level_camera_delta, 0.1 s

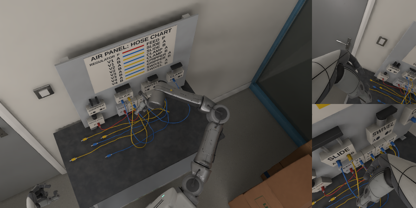R -79 1356 737, -64 72 -27, 26 53 80, 12, tips 16 30 122, 18 71 123, 7 47 80, -11 43 71. L -406 1150 245, 50 59 64, 82 -8 -57, 13, tips 16 -30 122, 18 -72 123, 7 -47 80, -11 -43 71. Base. Camera 1598, 2 87 50, 100 -2 0

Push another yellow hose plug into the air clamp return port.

R454507473507489498501t500500500i500500501m500500500r500500500 L500500500500500500499t500500500m500500500r500499499 B500500500
